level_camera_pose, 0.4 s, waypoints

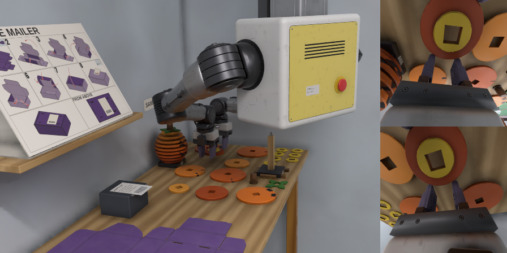R 102 538 1800, -5 100 -7, -88 0 48, 36. L 45 541 1696, 4 100 9, 88 0 -48, 36. Base. Camera 592, -1 24 97, 100 5 0
R526634700495600493412500548036 L511635674504600509588500452036 B500500500

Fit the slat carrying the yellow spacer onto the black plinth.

R548612681495599491412500548036 L534612657505599509588500452036
